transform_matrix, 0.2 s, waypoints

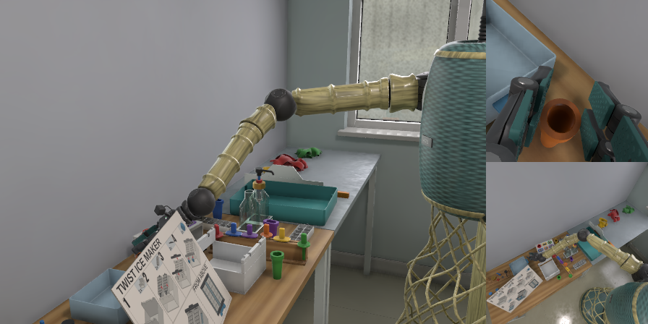R 1058 -64 905, 81 6 -58, 8 -100 0, 39. Camera 908 1301 1545, -12 -96 -27, -99 12 -1
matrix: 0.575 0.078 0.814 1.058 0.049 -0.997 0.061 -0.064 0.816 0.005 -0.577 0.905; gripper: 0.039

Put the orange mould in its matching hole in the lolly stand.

matrix: 0.575 0.078 0.814 1.058 0.048 -0.997 0.061 -0.064 0.816 0.004 -0.577 0.913; gripper: 0.035
